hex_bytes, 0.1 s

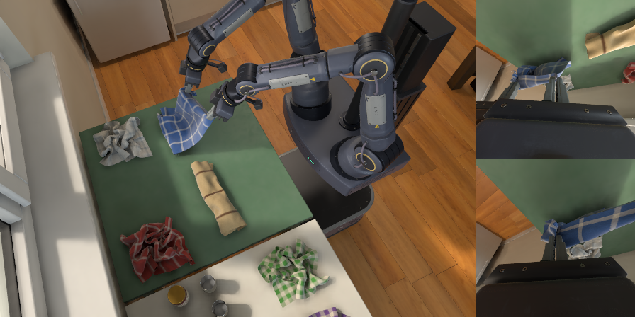R -202 926 787, -34 94 0, 0 0 -100, 3. L -113 891 643, -54 84 8, -15 0 -99, 3. Base. Camera 1867, -3 88 48, 100 3 0

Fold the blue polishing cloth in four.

87C7F18408008157E2F408917C8824800800800F53800800800
